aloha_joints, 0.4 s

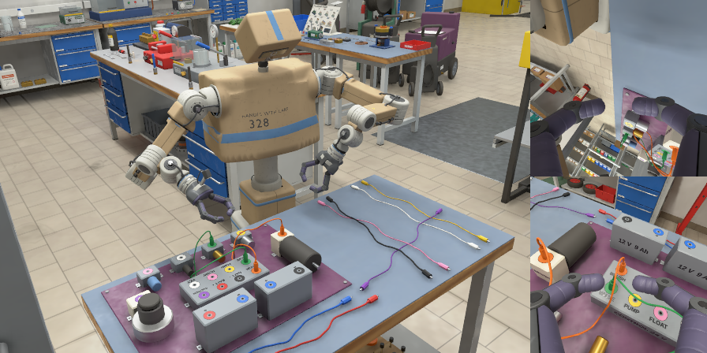R joints 2 45 24 123 -69 -14 150, 447 -336 176, 76 45 -47, 56 -82 11, 27, tips 0 -22 130, 0 21 131. L joints 77 26 -79 107 -68 13 11, 285 25 117, -29 -56 -78, 87 19 -46, 26, tips 0 21 130, 0 -21 131. Torso joints 493. Base. Camera 1604 -735 906, -82 37 -44, 43 90 -4
[1.341, 0.454, -1.371, 1.874, -1.179, 0.221, 0.191, 0.21, 0.000, 0.021, 0.130, 0.000, -0.021, 0.131, 0.029, 0.783, 0.414, 2.141, -1.196, -0.251, 2.623, 0.21, 0.000, -0.022, 0.130, 0.000, 0.021, 0.131, 0.493, 0.000, 0.000, 0.000]

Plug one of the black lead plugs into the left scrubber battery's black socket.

[1.475, 0.449, -1.549, 1.880, -1.203, 0.369, -0.414, 0.20, 0.000, 0.022, 0.130, 0.000, -0.021, 0.131, 0.110, 0.834, 0.363, 2.098, -1.228, -0.197, 2.616, 0.21, 0.000, -0.021, 0.131, 0.000, 0.021, 0.130, 0.493, 0.000, 0.000, 0.000]
